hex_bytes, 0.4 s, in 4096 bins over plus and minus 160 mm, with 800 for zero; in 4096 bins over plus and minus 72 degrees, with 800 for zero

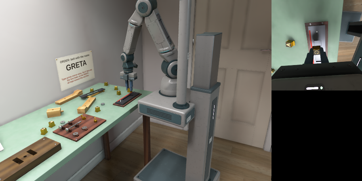R -64 476 1297, 1 100 1, 87 0 -50, 19. Base. Camera 545, -1 35 94, 100 4 0

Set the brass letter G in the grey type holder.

8088268AC80180080BFFF800800800
